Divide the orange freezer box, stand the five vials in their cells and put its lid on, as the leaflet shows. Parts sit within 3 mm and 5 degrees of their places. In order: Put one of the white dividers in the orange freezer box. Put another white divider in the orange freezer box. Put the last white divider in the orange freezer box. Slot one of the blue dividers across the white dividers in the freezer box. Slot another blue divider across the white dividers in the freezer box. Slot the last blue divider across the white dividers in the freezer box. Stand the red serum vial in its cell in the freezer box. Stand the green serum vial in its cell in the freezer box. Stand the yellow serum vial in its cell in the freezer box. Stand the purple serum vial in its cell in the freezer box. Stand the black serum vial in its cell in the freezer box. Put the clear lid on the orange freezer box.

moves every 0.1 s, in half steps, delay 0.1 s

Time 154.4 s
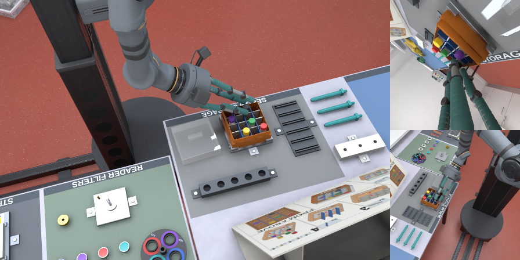C557 R523709408582557507443582494025e464608410

R421484464501488501500e447490477
R407498453501484501500e441506469
R406504451501484501500e443518465
R407504453500484503500e445520459
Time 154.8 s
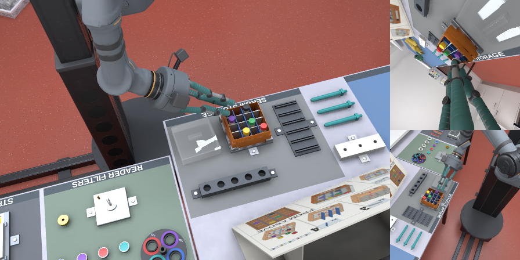C557 R508704401580558512442581490020e454604406

R407504453500486503500e447516460
R407504453499486501500e445518459
R413504455499486501500
R436502466500490503500
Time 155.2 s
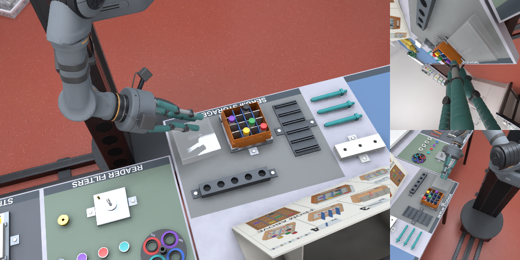C557 R488705391578559521443581483020e442608397

R460502478501494501500
R483502492500498500500
hold
hold
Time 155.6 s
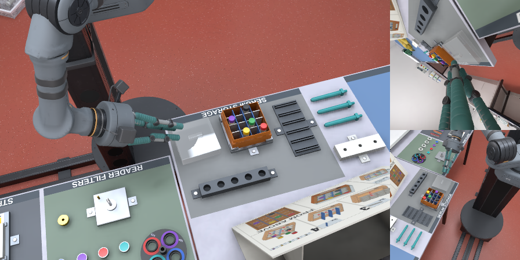C557 R478705385576560526443580481020e436610392

hold
R517508505
R534520511500502500500
R544528515
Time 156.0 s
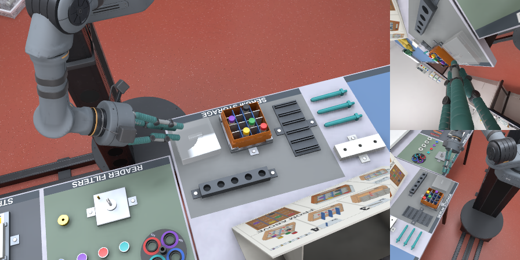C557 R479706386576560525443580481020e437611393

R544530515499502501500
R533528512
R520526508500502500500
R511522503
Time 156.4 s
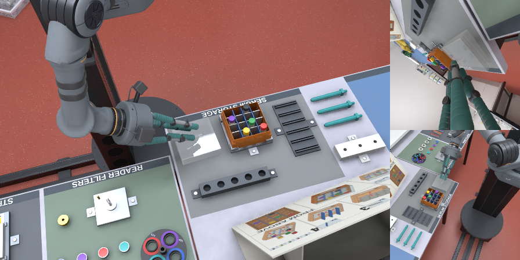C557 R487711389576560525443580481020e442614393

R507518501500500500488
R504512501
Re507506513
hold
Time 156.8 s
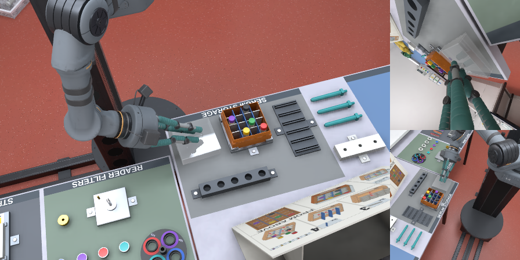C557 R490716389576560524443580482016e442617392

R503500500
hold
R500500500
hold
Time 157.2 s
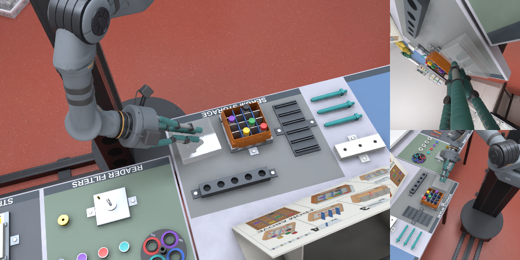C557 R490716389576560524443580482015e443618393

hold
hold
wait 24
R500482500
R500458500
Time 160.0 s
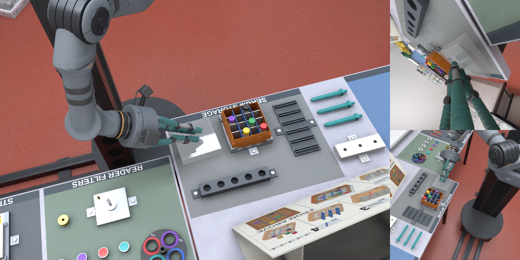C557 R490716389576560524443580482014e443618393

R500432500e509442520
R506416503
R538432512500502500500
R574460521
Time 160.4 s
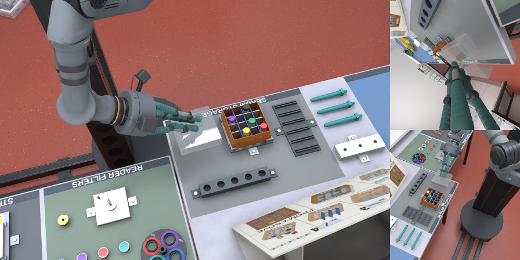C557 R491701389576561523442579481014e445606397

R597484526500502497500
R602496526500504497500e567494523
R600502526501506499500e570496525
R591504523e564498523
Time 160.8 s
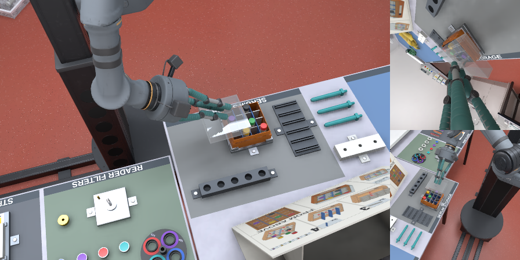C557 R511698395577560522442580483014e458599402

R565514516
R536524509499502499500
R511518503
hold
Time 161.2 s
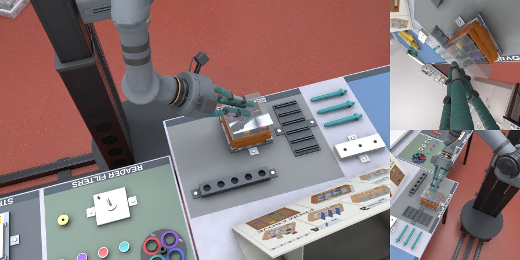C557 R524701398577560520442580484014e468601404

R499500499
hold
hold
hold
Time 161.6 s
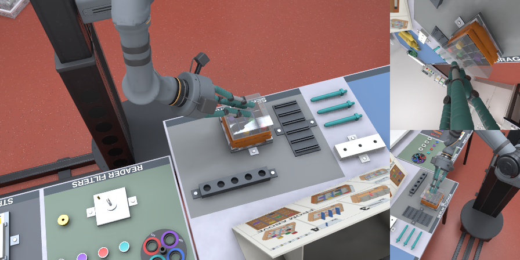C557 R523701398577560520442580484014e469602404

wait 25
R500502500
R500504500
R500506500
R500510500
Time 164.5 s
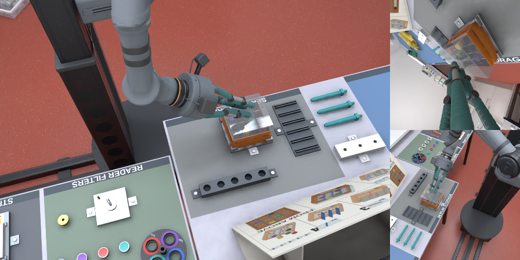C557 R523702398577560520442580484014e469602404

R500512500
R500512500
R500510500
R500514500500502503500
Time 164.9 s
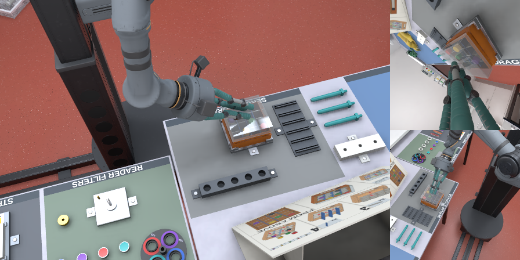C557 R523704398578560520443580484014e468604403

R501514499
R501516499
R501518499500500503500
R503520500
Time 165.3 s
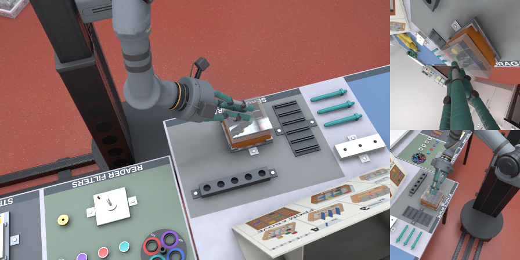C557 R523706398578560520442580484014e468606403

R503520500499500504500
R503522500
hold
hold
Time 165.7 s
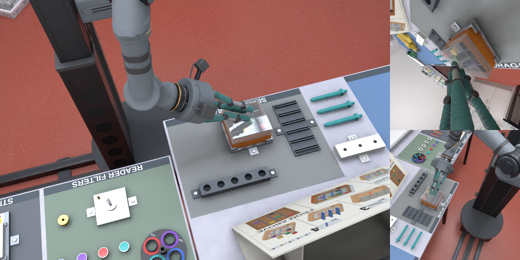C557 R523706398578560520443580483014e468607402

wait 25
R503514500
R503506500502502504500
R503504500
R503502500501500501510
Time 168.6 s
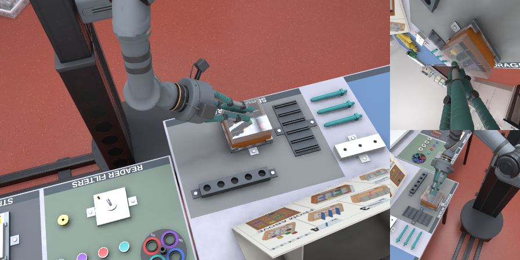C557 R523706398578560520442580484014e468606403

R503500500500500500506
hold
hold
R499498501
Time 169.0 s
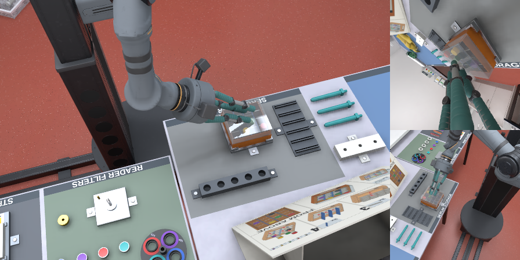C557 R524706398577560520442580484020e468606403

R497484500
R491466497500500500530
R473450494
R455442490e471452513
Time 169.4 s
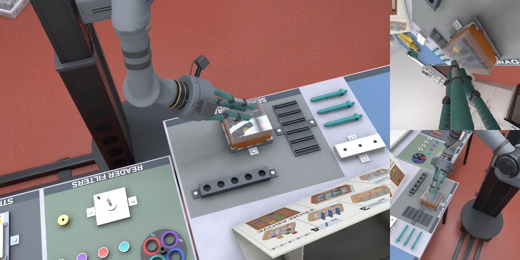C557 R523703398577560519442580484020e468603404

R445442486e465456514
R447450486e468462508
R460464490e475476506
R476480493e484486499
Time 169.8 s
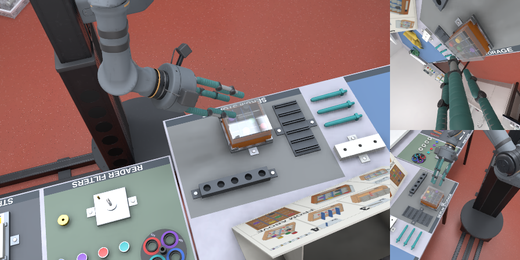C557 R514692396577561519442580484045e461593406

R490492499e493492499
R497498500e497498500
hold
hold
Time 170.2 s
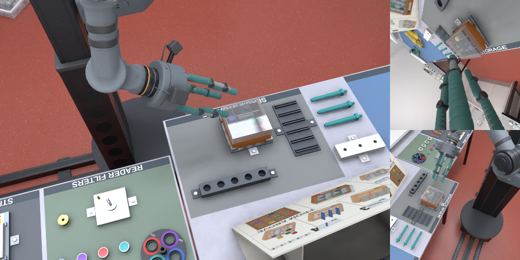C557 R509688395577560519442580484050e459591407

hold
hold
hold
hold
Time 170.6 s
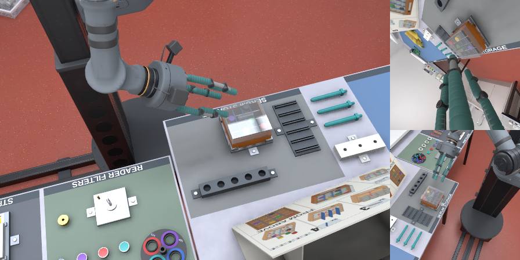C557 R509688395577560520442580484050e459591407

hold
hold
hold
hold
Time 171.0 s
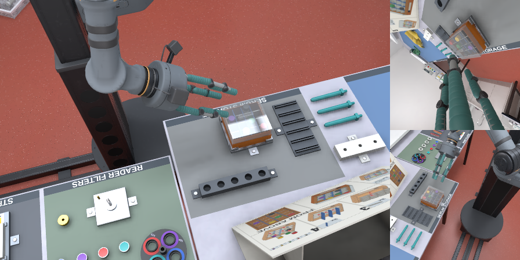C557 R509688395577560519442580484050e459591407

done
